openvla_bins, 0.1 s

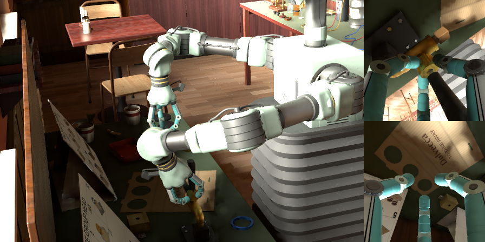R -58 21 1897, 7 92 38, 25 35 -90, 36, tips 0 -26 146, 23 13 147, -23 13 147. L 25 213 1680, 42 65 64, -31 -56 77, 25, tips 0 22 145, 14 -8 143, -19 -13 146. Base. Camera 952, -7 -92 -37

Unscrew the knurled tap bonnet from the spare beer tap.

128 128 128 128 128 128 65 128 128 128 128 128 128 128 128 128 129 128 127 126 99 116 17 128 128 128 128 128 128 128 128 128 128 128 128
